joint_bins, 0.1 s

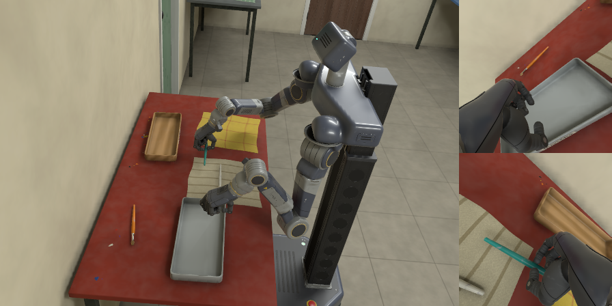R joints 51 47 -79 104 32 -88 40, 473 -174 41, -19 0 -98, 98 0 -19, 2, tips 18 34 106, 19 57 108, 7 44 63, -10 43 56, -22 41 51. L joints 43 16 -21 128 19 -106 -10, 401 286 120, 0 0 -100, -100 0 0, 20, tips 17 -22 106, 17 -71 108, 6 -44 74, -10 -40 65, -21 -40 59. Torso joints 530. Base. Camera 399 1295 1135, -2 -80 -60, -100 -4 8

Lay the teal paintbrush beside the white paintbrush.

113 127 130 127 127 120 140 2 128 128 128 128 128 128 128 128 128 128 128 128 128 128 128 129 128 128 128 128 128 127 54 128 128 128 128 128 128 128 128 128 128 128 128 128 128 128 128 128 128 128
